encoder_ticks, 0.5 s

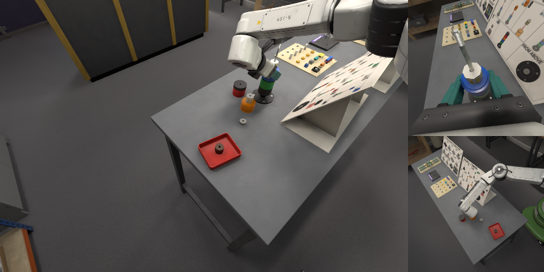R joints 56 92 -116 68 -130 84 115, 845 -416 125, -1 -80 -60, -100 1 0, 55. Torso joints 455. Base. Head -36 54. Camera 501 152 546, 48 -34 -81, -59 -81 0
2682,3092,728,2824,566,3002,3351,55,455,0,0,2048,1639,2663

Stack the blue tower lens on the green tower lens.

2681,3087,726,2822,562,3000,3356,72,455,0,0,2048,1640,2663
